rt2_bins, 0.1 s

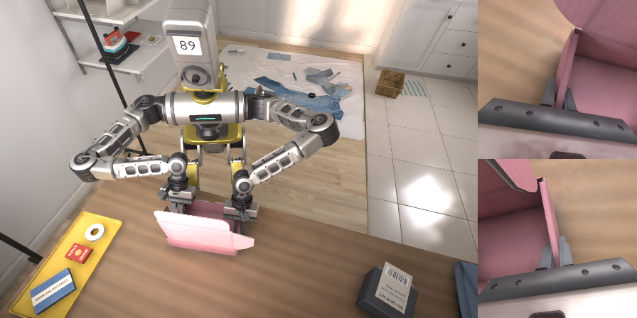R 403 -107 37, 46 -11 -88, -20 -98 2, 9. L 471 108 22, 43 -8 -90, -18 -98 0, 10. Base. Camera 834 91 850, -65 3 -76, 5 100 0

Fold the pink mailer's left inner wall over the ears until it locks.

0 128 128 128 128 128 128 255 128 128 128 127 128 127 234 128 128 128
